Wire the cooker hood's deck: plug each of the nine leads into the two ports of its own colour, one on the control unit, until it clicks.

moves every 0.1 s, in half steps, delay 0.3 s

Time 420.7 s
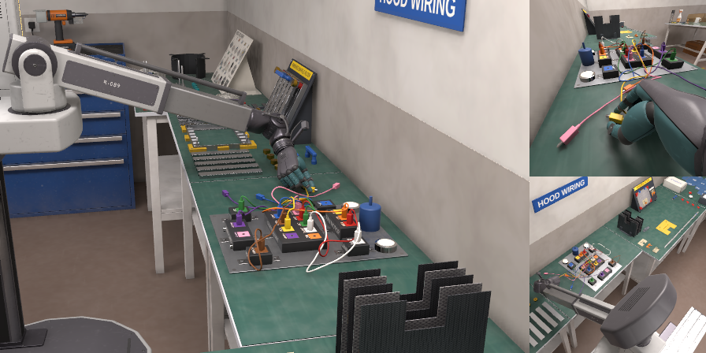C520 R534671707562576482473500404005t516532622i515566623m506537587r491531578l482532570e485626735

R490502500500508500500t497496500
R494500500
R498502500500502502500
Rt497499500
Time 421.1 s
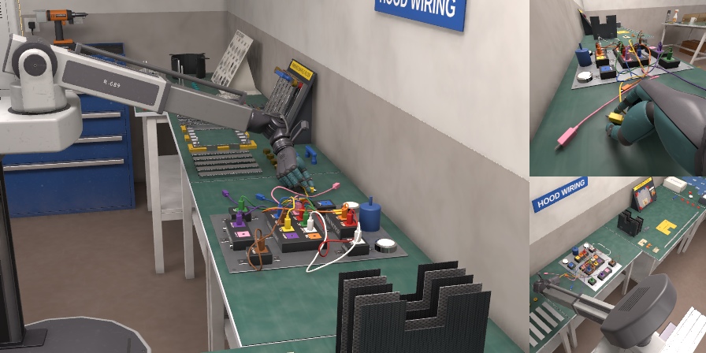C520 R532671707562576480469500405008t517528622i515566623m506536587r491531578l482533570e485626736

R502502498t497500500
Rt496500500
Rt496501500
hold
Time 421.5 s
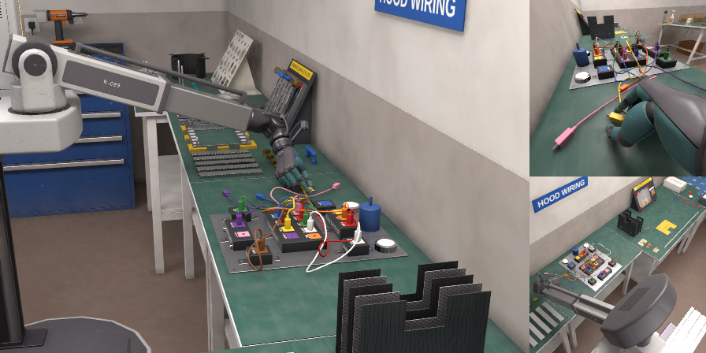C520 R532671707561577479468500405009t516527622i515566623m506536587r491531578l482533570e485626736

Rt496502500
hold
Rt496502500
Rt496502500
Rt496503499
R498504498500504500500
R492504498500508500500t495503499
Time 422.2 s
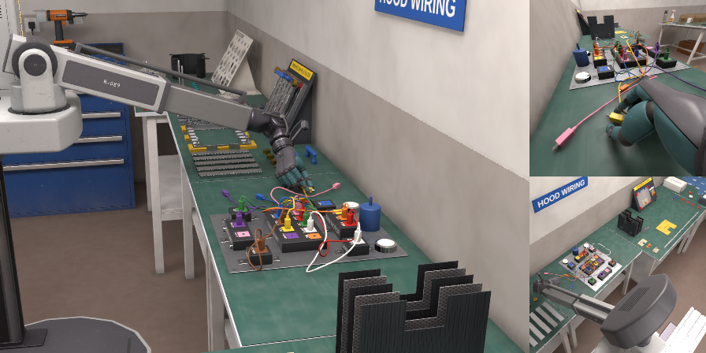C520 R532671707561577479468500405008t516528623i515566623m506536587r491531578l482533570e485626736

R488502498500510500500
hold
hold
hold
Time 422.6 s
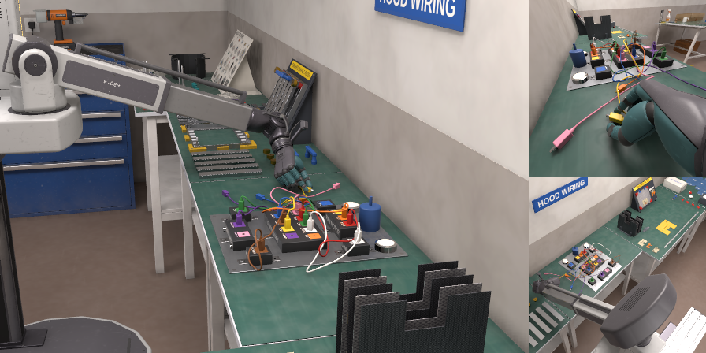C520 R530671707560576477464500407006t515530622i515566623m506536587r491531578l482533570e485626737

hold
R502504498
Rt496500500
hold
Rt496499500
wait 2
R498504498498502502500
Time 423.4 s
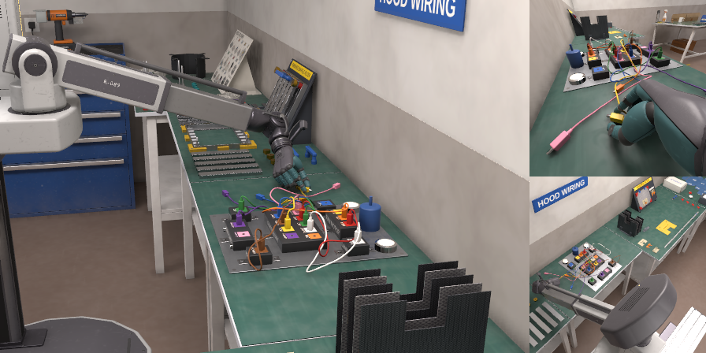C520 R530671707560576476463500407005t515531622i515566623m506536587r491531578l482533570e485626737

R494502498t496498500
R492502498500504500500
R492502498
R494502500
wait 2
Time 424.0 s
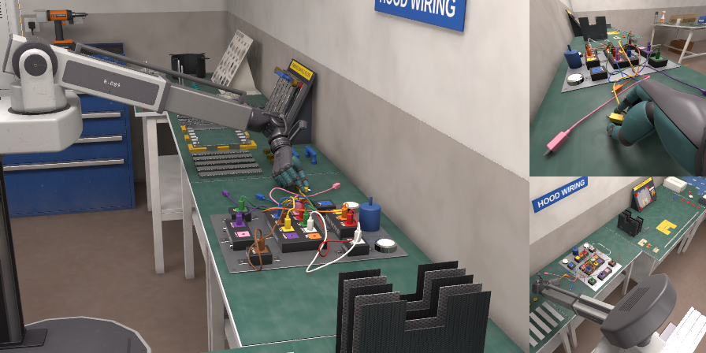C520 R528671707560576475461500408007t515529622i515566623m506536587r491531578l482533570e485626738

hold
Rt499503500i500496499
R502504498t500505500i501495499
Ri500498500
Rt500505500i500502501
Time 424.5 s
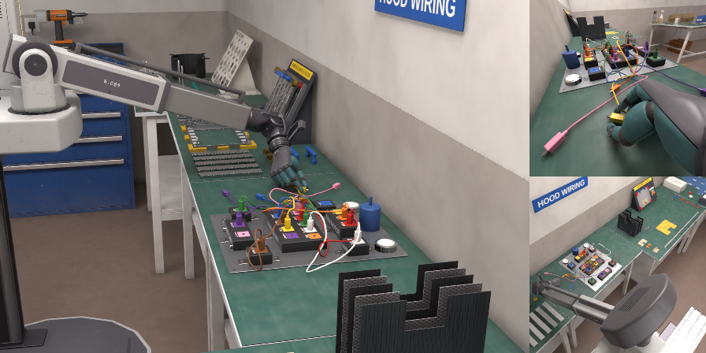C520 R528671708560576475461500408007t515529622i515566623m506536587r491531578l482533570e484626738

Rt499505500
Ri500498500
Rt498505499i500496499
Rt498505499i500495499
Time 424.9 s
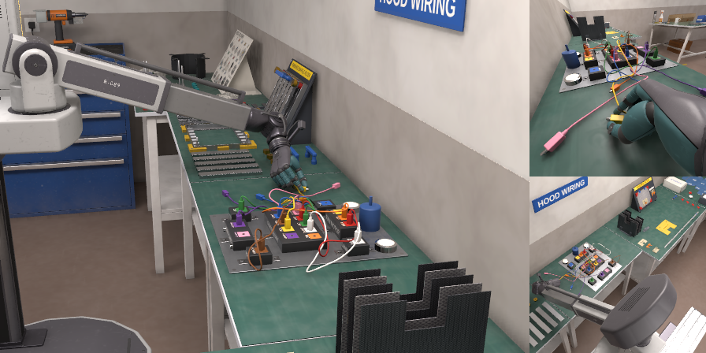C520 R528671708560576475461500408001t517534622i516564622m506536587r491531578l482533570e484626738

Rt498501499i500501500
Rt499507497i501495499m500500499r500499498l501500499
Rt500513495i502488497m500498496r501499496l501499496
Rt500516493i502484495l502499496
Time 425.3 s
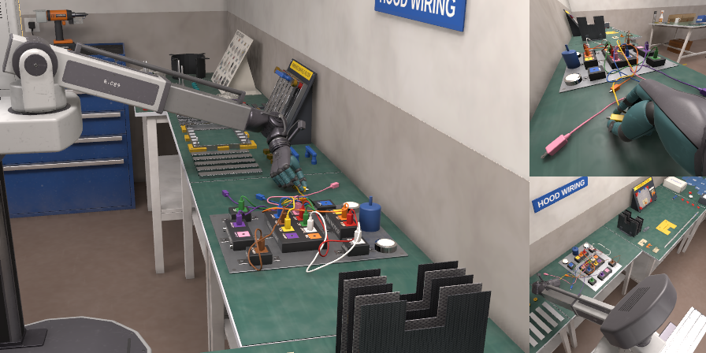C520 R528671708560576475461500408000t517536622i516562622m506536587r491531578l482533570e484626738

Rt499510496i501490498m500498496r500499496l502499496
Rt499506498i501495499m500498496r500499496l502500496
Rm500498496r500499496l501499496
Ri501494499m500499496r500499496l501499496
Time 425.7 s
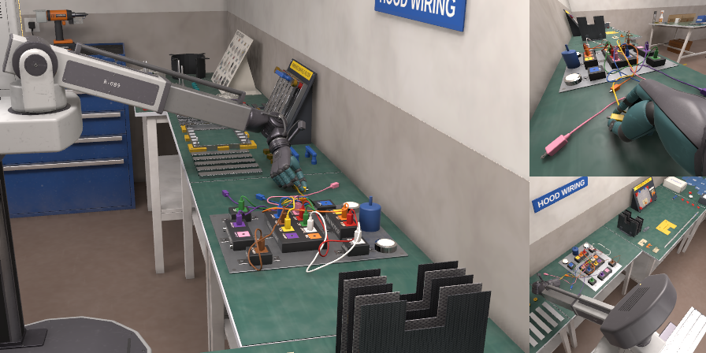C520 R528671708559576475461500408000t517538621i516561622m506534583r492530575l483532566e484626738

Rm501499496r500499496l500500497
Rm501499496r500499496
hold
Rm500500497r500500497l500500499
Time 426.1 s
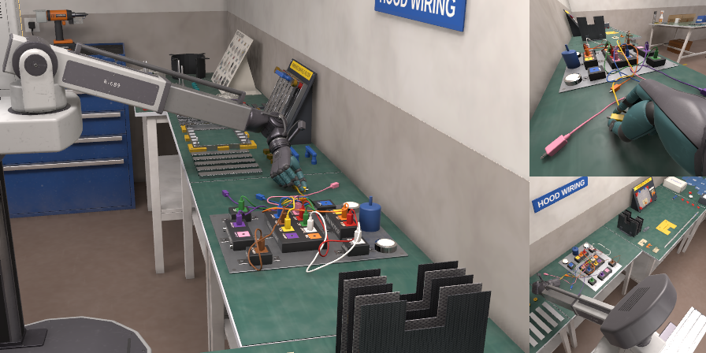C520 R528671707559576475461500408000t517538621i516562622m507532578r492529570l484531561e484626738

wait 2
R498496500t500510497i501490498m500501498r500500497
R494492500t500510496i502489497m500500497l501500499
R486492505t501513495i502488497r500500497
R478494509m500500498r500500497
R470494513
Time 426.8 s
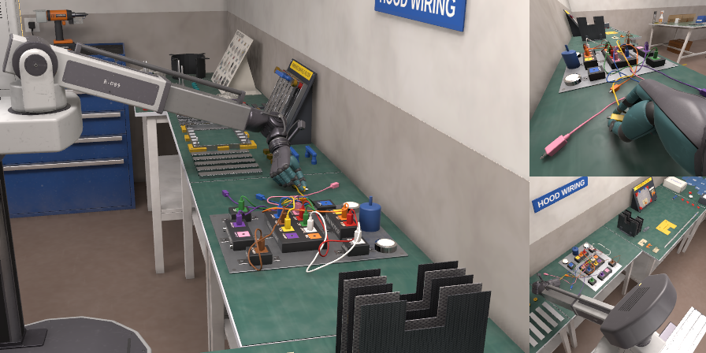C520 R527670708559576475461500408000t516537622i516561622m507533573r492529566l483531558e484626738

R468490513m500500499
R470482513
R474472511500502502500
R480458509
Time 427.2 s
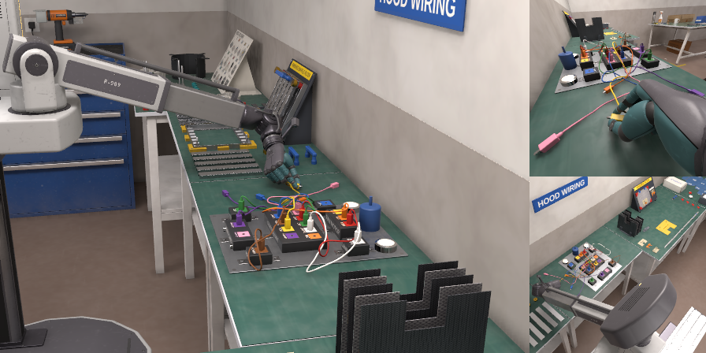C520 R521669710560576475461500408000t516538622i516561622m507532571r492528565l483531557e478624740

R488448502
R498440492502496504500
R507436480504490510500
R515442467507478520500
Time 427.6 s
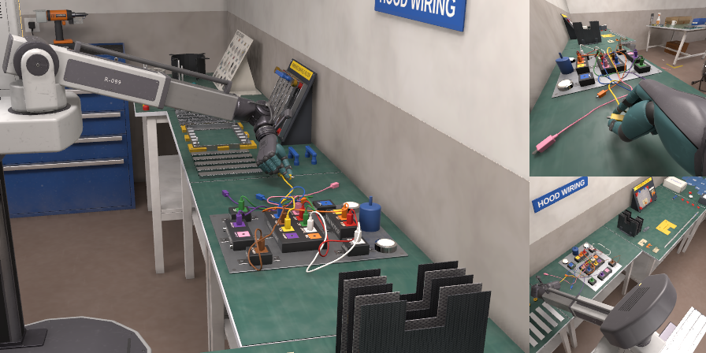C520 R517662712559577474460500408000t516538622i516561622m507532570r492528565l483531557e474619741

R520454457509470530500
R524464451509466534500t502514495i502487497
R526470449507464534500t502517493i502484495
R526474447503464536500t501513495i501489497m500500499l501500500
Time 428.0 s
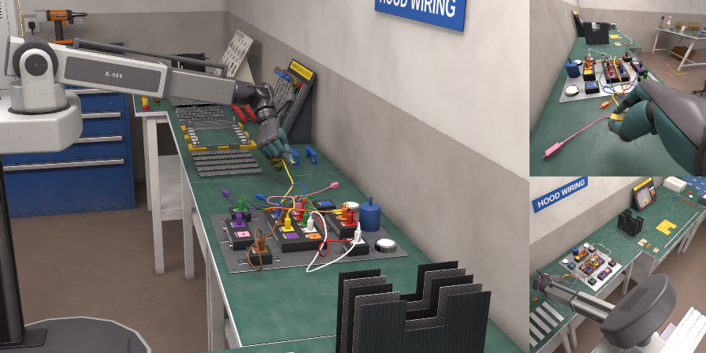C520 R519648707550586486474500404000t516538622i516561622m507532570r492528565l483531557e475602732

R526478447501464536500
R528484447499466536500
R528486447497466536500i502488497
R530488447495464536500t501514495i502487497
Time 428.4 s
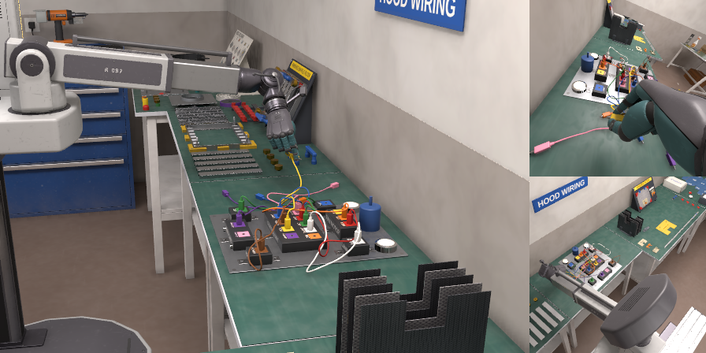C520 R523643698530595499497500400000t517538622i516561622m507532570r492528565l483531557e480594721

R530490447493464534500l500500501
R530494447489464534500t501516493i502484495
R528496447487464533500t502520491i503482494
R530498449485464533500t502522490i503479493
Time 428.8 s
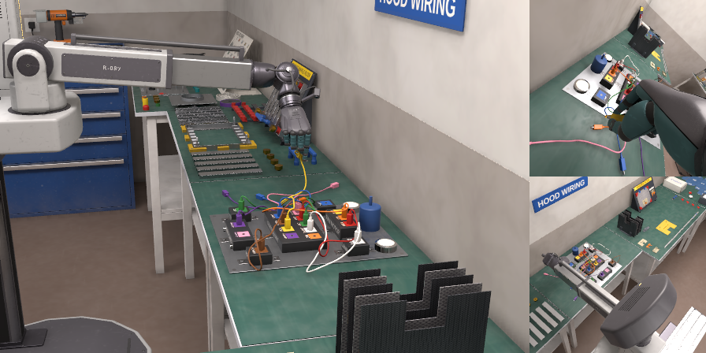C520 R529640685500600501526501403000t517538622i516560622m507532570r492528564l483531557e493587706

R530500449483466533500t502524488i504477491
R530502451481466531500t503526487i505474490
R530504451479464529500
R530506453477464527500
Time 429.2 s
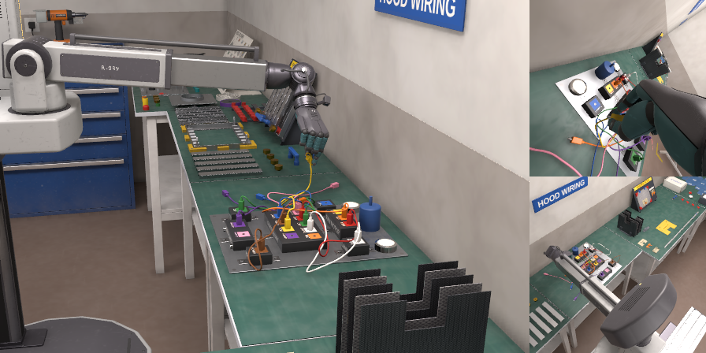C520 R534640673477596487550501413000t517539622i516561622m507532570r492528564l483531557e504588699

R528510455475464527500
R528514457473464525500
R530516459471466523500
R530524461471466521500
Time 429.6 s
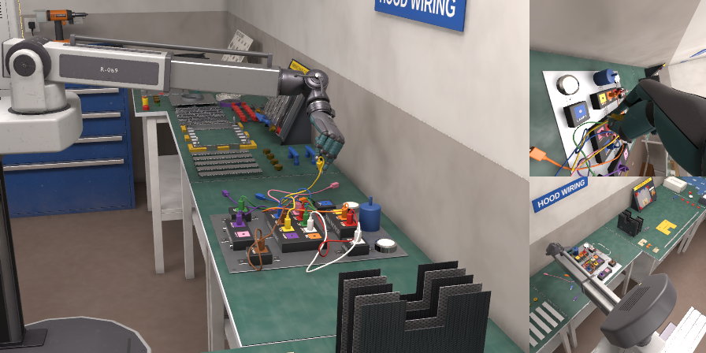C520 R540641662463586464571501430000t517539622i516561622m507532570r492528564l483531557e511592696

R528530461471466517500
R523532465478474511500
R519534471488486506500
R513530479t502523489i504477492
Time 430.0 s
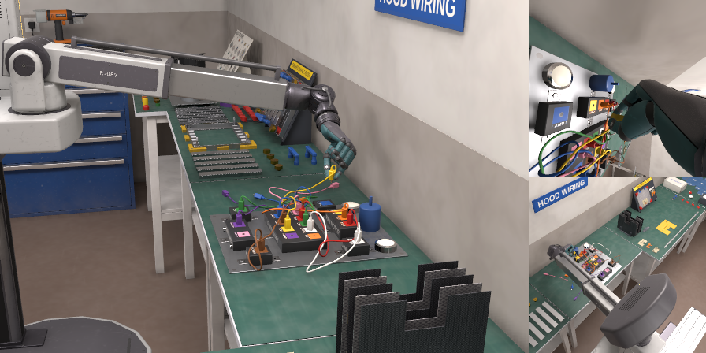C520 R546645653463569438587501450000t517539622i516561622m507532570r492528564l483531557e514603694

R509526486498498500500t501515494i502485496r499500498l501500500
Rt501512495i502488497
R502504498
Ri502489497
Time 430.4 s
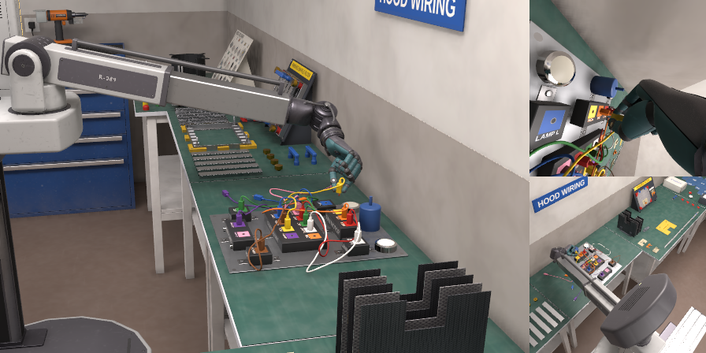C520 R549651648465564431590501455000t517539622i516561622m507532570r492528564l483531557e516610691

Rl500500501
hold
Rt500511496i501490498
Rt500510497i501491498
